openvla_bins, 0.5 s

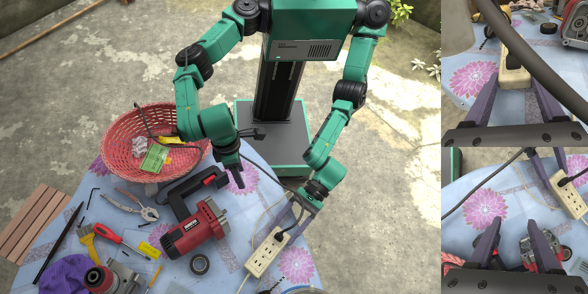R 54 80 884, 26 60 75, 2 78 -63, 45. L 175 247 920, -63 77 -6, -74 -58 34, 51. Camera 936, 0 -51 -86

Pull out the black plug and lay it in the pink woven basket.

153 162 125 116 196 146 143 128 128 128 128 128 128 131
